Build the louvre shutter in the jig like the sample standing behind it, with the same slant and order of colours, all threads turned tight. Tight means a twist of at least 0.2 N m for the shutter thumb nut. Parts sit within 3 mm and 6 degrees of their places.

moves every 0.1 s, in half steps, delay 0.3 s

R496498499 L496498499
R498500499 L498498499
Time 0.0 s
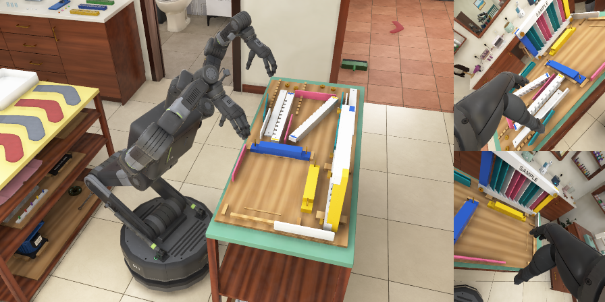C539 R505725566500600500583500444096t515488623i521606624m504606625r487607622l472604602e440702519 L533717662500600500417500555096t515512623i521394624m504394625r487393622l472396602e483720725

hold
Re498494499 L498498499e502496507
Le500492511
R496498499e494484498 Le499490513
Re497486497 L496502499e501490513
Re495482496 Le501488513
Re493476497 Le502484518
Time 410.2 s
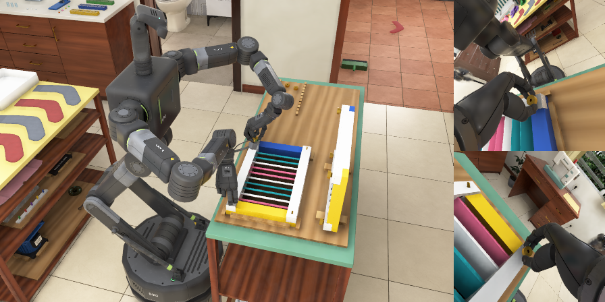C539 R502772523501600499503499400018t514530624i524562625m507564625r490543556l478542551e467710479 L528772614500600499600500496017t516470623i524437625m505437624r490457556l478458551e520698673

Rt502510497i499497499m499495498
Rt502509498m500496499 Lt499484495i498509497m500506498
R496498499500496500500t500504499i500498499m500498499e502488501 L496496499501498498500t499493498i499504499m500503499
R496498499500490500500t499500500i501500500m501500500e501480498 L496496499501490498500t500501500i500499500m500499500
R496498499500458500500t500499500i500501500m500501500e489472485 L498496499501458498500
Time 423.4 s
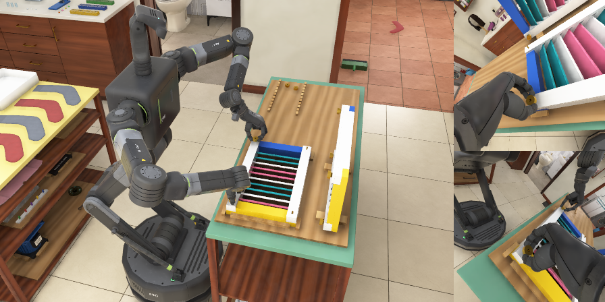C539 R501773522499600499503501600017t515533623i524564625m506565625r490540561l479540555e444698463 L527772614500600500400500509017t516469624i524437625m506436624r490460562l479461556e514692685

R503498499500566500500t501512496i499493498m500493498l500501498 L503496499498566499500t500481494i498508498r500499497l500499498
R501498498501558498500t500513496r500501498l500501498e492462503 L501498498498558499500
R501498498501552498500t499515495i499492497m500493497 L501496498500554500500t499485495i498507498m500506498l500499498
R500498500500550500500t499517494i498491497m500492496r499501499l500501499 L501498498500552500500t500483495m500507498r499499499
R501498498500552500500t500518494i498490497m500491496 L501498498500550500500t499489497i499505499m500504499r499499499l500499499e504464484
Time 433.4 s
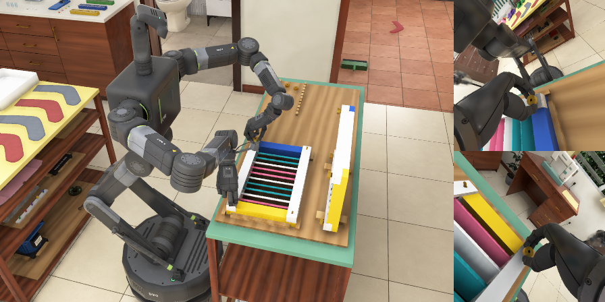C539 R502773523501600500501500400018t513530624i524561625m507565625r490543556l478542551e470703481 L528773614500600499600500495018t516469624i524437625m507436625r490457556l478458551e520699673

Rt501512496i499497499m500495498 Lt499488497i499506499m500506498
R495496496499494502500t500504499i500499499m500498499e502486501 L496498499502496501500t499496499i500502499m500502499
R495498496499482502500t499500500i500500499m500501500e502470501 L496498499502482501500t500501500i500499500m500499500
R495498496497444501500t500499500i500501500m500502500e491454490 L496498499503444499500t500501500m500499500
R495498496497406501500t499499500i500502500m500503500 L498498499503408499500t500502500i500498500m500498500
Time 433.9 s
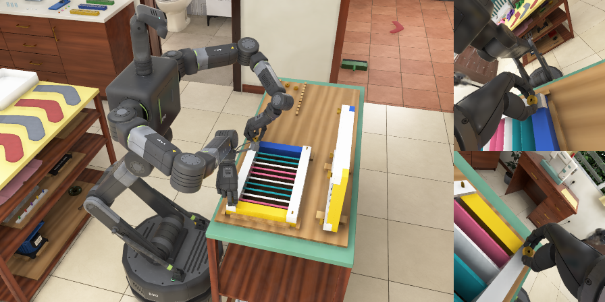C539 R502773523501600500500500400019t515530624i524562625m506564624r490543556l478542551e470703481 L528772614500600499600500494018t516470624i524436625m507436625r490457556l478458551e520699673

R494498498499382502500t499499499i500503500m500503500 L497498501500384500500t500502500i500498500m500497500e458502589
R494498498499376502500t499499499i500503500 L497498501500378500500t500502500i500498500m500497500
R494498498497376501500m500499500 L497496501500378500500e443490589
R495498496497380501500t499500500m500499500 L497498501500382500500t500501500r500502504l501502502
R497498497498394499500 L497498501498396499500l501502503e448480564
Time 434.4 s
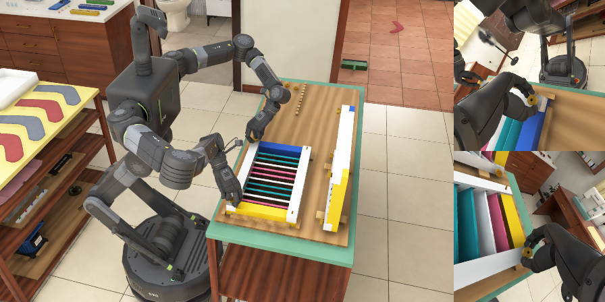C539 R502773522501600501561500421026t515526624i524565624m506568624r490543556l478542551e464694475 L528773614501600500583500556024t516473624i524434625m507433625r490457556l478458551e515699684

R496498499498410499500t500499500i500501500r500499502l500499501 L496500500498412499500r500501503l500502505e463472542
R496500499500420500500t501500500i500502501m500501501r500498506l501498505 L497498501498424499500t500501500i500499500r500502503l500501504
R499502497500428500500r500499504l500498503 L497500501500430500500r500502503l500500503
R501498498500438500500r500497504l501498505 L498496499499440502500r500502503l501500503
R500498500500444500500i500501500m500501500r500498504l500499504 L497498497499446502500r500500502e485512516
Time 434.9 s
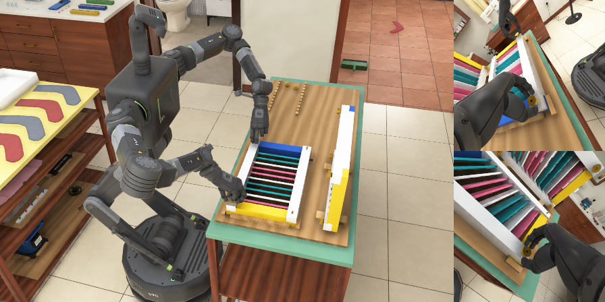C539 R501772522500600499600500498027t514525624i524566624m506567624r490543557l478542551e441689463 L528773614501600501508499600027t516474624i524432625m507432625r490459560l478461555e503695701

R498498499500446500500 L498498499500446500500r500500502
R498498499500448500500e510464512 L499500502500446500500r500500502l500500501
R500498500500454500500r500500502l501500502e506482507 L502498501498452499500r500500502l500500501
R500498500500458500500r500501502 L502498501500456500500
R500498500500460500500e506500502 L500496500500460500500r500499501
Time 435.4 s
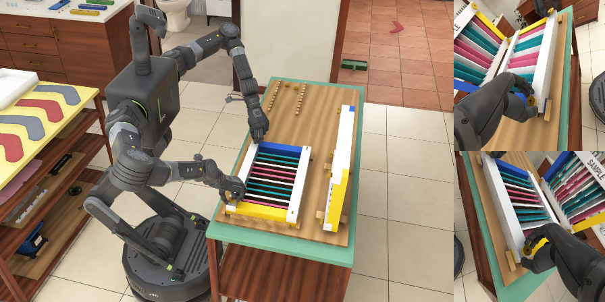C539 R501773522500600499588500548029t515525624i524569625m506569625r490539564l478539558e436682462 L527773614500600501459499591028t515475624i524432625m507432625r490461564l479461558e498695706

R500498500500460500500 L498498499500460500500
R498500499500460500500e485546484 L500500500500460500500
R497498501500454500500e486566482 L501498498500454500500
R498500499500436500500 L498498499500438500500
R498500499500420500500e516570497 L498498499500420500500
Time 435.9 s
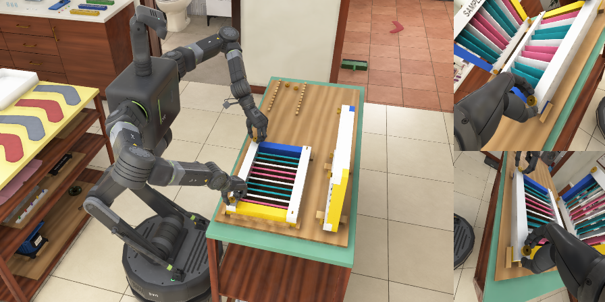C539 R502773522500600499566501575029t515525624i524569625m506569625r490540566l479539560e437680463 L528772614500600500429500571028t515475624i524431625m507432625r490460566l479461559e498699706

R499498502502404501500 L500500500500404500500
R499498502500392500500 L503500499502392501500e569530402
R501496503500382500500 L500498500502382501500
R499498502500376500500e597508549 L498498499502378501500e561526384
R499500502500376500500 L496500500502376501500e554496386
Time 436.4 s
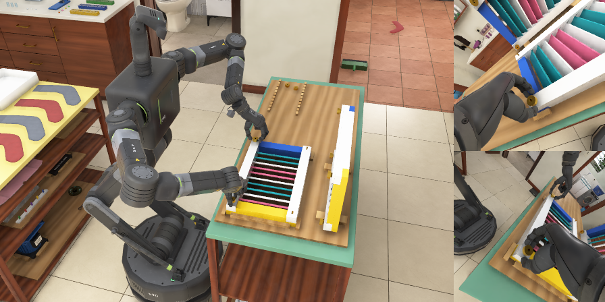C539 R501773522500600500509500600029t515525624i524569625m506569625r490540566l479539560e439696461 L528772614500600499401500515028t515475624i524431625m507432625r490460566l479461559e506704697

R498498499498378499500 L497500501502378501500e545460393
R498498499497402501500 L497496501502402501500e530454415
R498496499497446501500 L497496501502446501500
hold
hold
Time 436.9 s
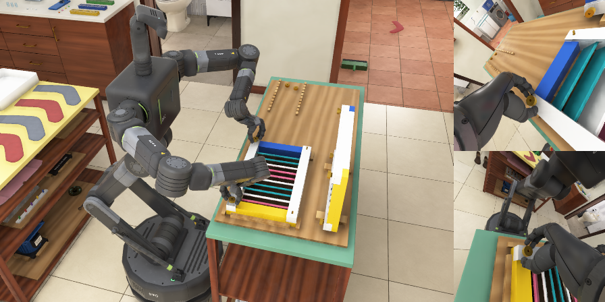C539 R502773522501600501419500558029t515525624i524569625m506569625r490540566l479539560e461698473 L528773614500600499436500423028t515475624i524431625m507432625r490460566l479461559e520706671

hold
R498500499500506500500t500502500i500498500m500497500 L500498500500506500500t500497500i500503500m499503500e501488498
R498500499500512500500t500504500i500496500m500495500 L500498500500512500500t500495500i500505500m499505500e501480498
R498498499500516500500t500504500i500496500 L497498501500516500500m500505500e500476500
R497498501500522500500t500504500i500496500m501500500 L496498500500522500500t499496500i500504500m500504500
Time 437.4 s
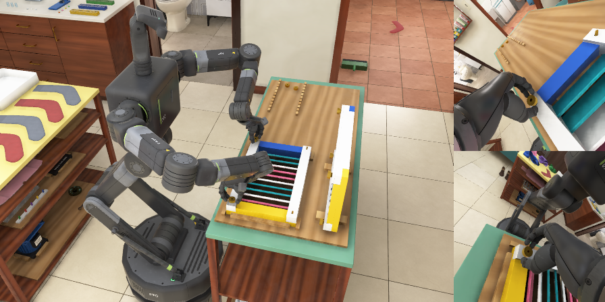C539 R502772522500600500411500546029t515525624i524569625m506569625r490540566l479539560e465698476 L528772614500600500447500415028t515475624i524432625m507432625r490460566l479461559e522703666

R499498502500556500500t500501500i500499500m500499499 L497498501500554500500t500491498i499504499m500505498r500500499l500500499e493472523
R500498500501592498500t501510497i499496498m500493497r500500499l500500499 L499500502500592500500t501482494i498508497m499509496r500500497l500500497
R498498499501614498500t502521493i498490497m499487496r500500497l500500497e414496444 L497498501500614500500t501480492i498509496m500510495l501500497
R498498499501620498500t503527489i498486495m499485494l501500497 L497498501500620500500t500485495i499505498m500507497r500500497
R500498500500622500500m499485494r500500497e404486453 L499498502500620500500t500485495i499506498r500500497l501499498
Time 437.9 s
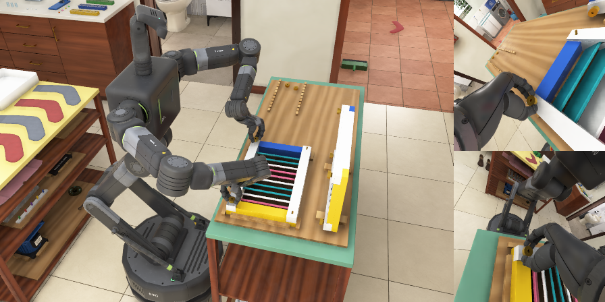C539 R502773522500600500429500570021t515529624i524565625m506566625r490540566l479539560e461698473 L528772614500600500425500434019t516471625i524437625m506436625r490460565l478461559e521697667

R500496500500616500500m500485494r500500497l501501497 L499496502498616499500t501482494i499508498m500509496l501499498
R500496500501604498500t503523491i497487496 L500496500498604499500t501479493i499509498m500510496r500500497l500500498e437484592
R500498500501584498500t502522492i497488496m500486494r500500497l500500498 L500496500498586499500t501478492i499511497m500511495r500500497l500500498
R501498498501574498500t502521493m500487495r500501497l500500498 L500496500498574499500l500500498
R501498498500566500500t501519494i498489497m500489496l500500498 L500498500498566499500t500483495i498508498m499509497r500499498l500499498e471478525
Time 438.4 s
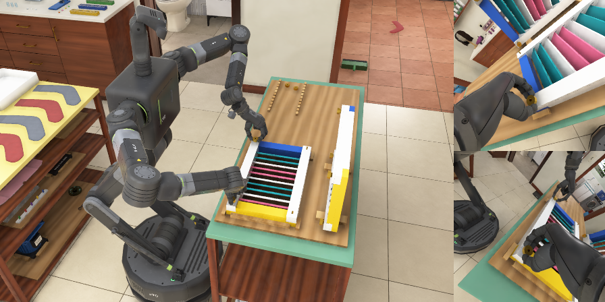C539 R501773522499600499521501598017t515533623i525563625m506565625r490540562l479540556e440697462 L527773614500600500404499527018t516469624i524437625m506436625r490460561l479460555e511692690

R501498498500560500500t501517494i498490497r500501497l500501498 L501498498500558500500t499487496i498506498m499507497r500499498l500499498
R501498498500554500500t500516494i499491497m499490496l500501498 L499498497500554500500
R501498498500550500500t500515495i499492497m499491496r500501498 L501498498500550500500t500488497m500507498r499499499l500499499
R501498498500550500500t500514496i499493498m499491497l500501499 L500498500500550500500i499505499e503464486
R501498496498548499500t500516495i498492498r500501499 L500496500500548500500r499498499e502478490
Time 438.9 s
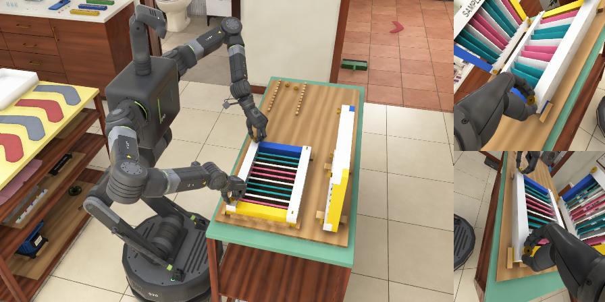C539 R501773522500600500571500570018t516532624i524564625m507564625r490541558l479540552e432691459 L527773614500600500435500576018t516470624i524437625m506436625r490459557l479459552e502686701

R501498496498546499500t501517494m500491496r499501499 L500498500500544500500m500506498e501496496
R501498496498544499500 L500498500500542500500e503508497
R501498496500544500500t500516495 L501498498500542500500t499489497i500505499m500505498
R501498496500542500500 L501498498500542500500i500505498e498542516
R501498496500546500500 L501498498498546499500t499487496m500506497e500562517
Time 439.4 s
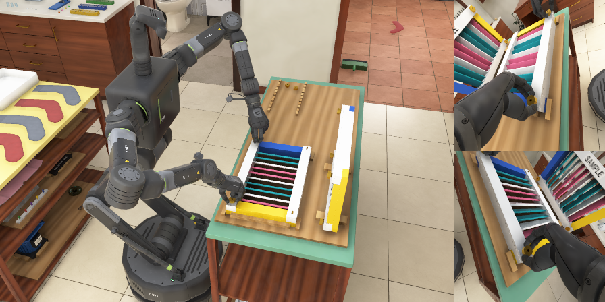C539 R501773522500600500593500536018t515531624i524564625m506564625r490542556l478542551e430695459 L527773614500600500470500595018t516470624i523437625m506437625r490458556l478458551e502680698

R501498496498564499500 L501498498500564500500i499505498e503574510
R501498496498582499500 L501498498500582500500e515574493
R501500496500596500500 L499498497500598500500t499485495i499506498m500507497
R502498494500608500500t499515495i499493498m500492497r500501500e603526545 L499496497500610500500t499484495i499507498
R502498494499618502500 L499498497500618500500t499483495i499508498m500508497
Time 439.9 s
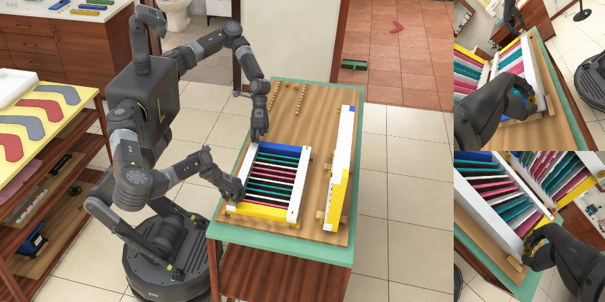C539 R501773523500600500600500492018t516531624i524563625m506564625r489542556l478542551e434699460 L528773614500600501514499599018t516470624i524437625m506437625r490457556l478458551e503691701

R500498496497622501500e607532566 L499498497500622500500t499482494e558508409
R498500495499622502500e596508568 L499496497500622500500i498508498
R498500495499620502500t501516495i499496498m500494497e589468570 L497496497503622499500t499483495
R497498497497596503500e567456555 L497496497503596499500t499484495
R495496496497554503500i499497499 L497496497503554499500
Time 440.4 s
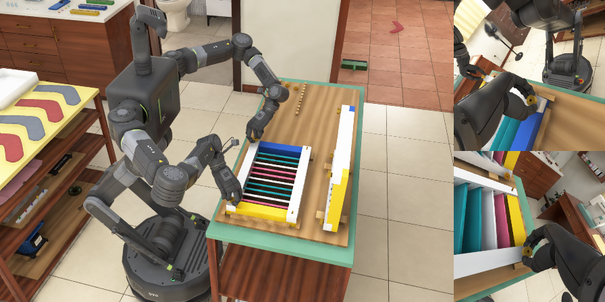C539 R502773523501600501552500415018t514529624i524562625m506563625r490543556l478542551e457707471 L528773614500600499589500546017t516469624i524437625m506436625r490457556l478458551e513699687

Rt504519494i499496499m499492497 Lt498485495i499507498
Rt504520494i499495499
Lt498486496
Rt502515496i499496499m500494498 L496498499502500501500t499489497i499505498m500505498
R497498497499494502500t500505499i500498499m500498499 L496498499502496501500t500496499i500502499m500502499
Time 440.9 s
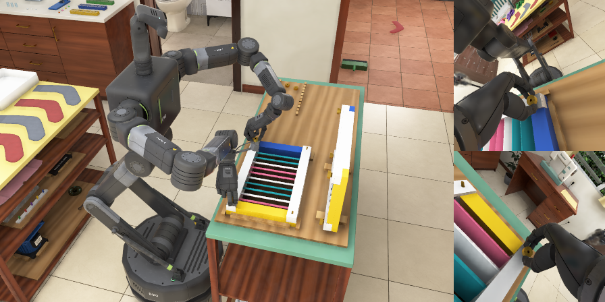C539 R502773523501600500501500400018t514530624i524562625m506563625r490543556l478542551e470701481 L528773614500600499600500494018t516469624i524436625m506436625r490457556l478458551e520699673

R498498495500482500500t499499500i500501500m500501500 L497496497503482499500t500501500i500499500m500499500
R497498497500446500500t500499500m500502500e482476480 L497496497501446498500t500501500i500498500m500499500
R495498496499406502500t500499500i500503500m500502500 L496498499500408500500t500502500i500498500m500498500
R494500498499384502500t500499499i500503500m500503500e438462449 L497498501500384500500t500502500i500498500m500497500e457500591
R494500498499376502500t498500499i500503500 L497498501500378500500t500502500i500497500m500497500
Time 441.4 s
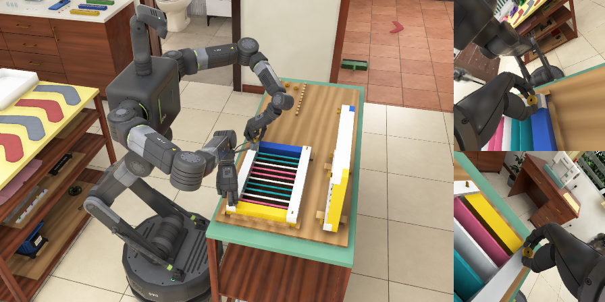C539 R502773522501600500509500400021t514527624i524562625m506564625r490543556l478542551e470701481 L528773614500600500600500503020t516471624i524435625m506436625r490457556l478458551e520699673

R494498498499374502500e400468436 L497496501500376500500t500502499e443488589
R494500498499378502500 L497498501500382500500t500501500r500501502l500501502
R496498500500392500500e397478450 L498498499498396499500e451478561
R496498500500408500500 L498498499498412499500r501503503l500501503
R496498499500420500500t501500500i500501500r500499502l500499501 L497498501498420499500i499500500r500501505l500501503e472466528
